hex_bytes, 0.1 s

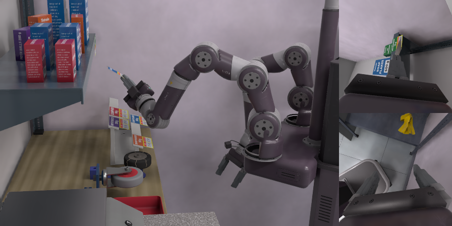R 252 888 1790, -48 86 -17, -54 -14 83, 94. L -156 432 1671, -55 -44 71, -69 72 -9, 0. Base. Camera 1542, 0 32 95, 100 -1 0

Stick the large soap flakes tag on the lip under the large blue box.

80080080080080080000077480185C8857F78A7FFF800800800
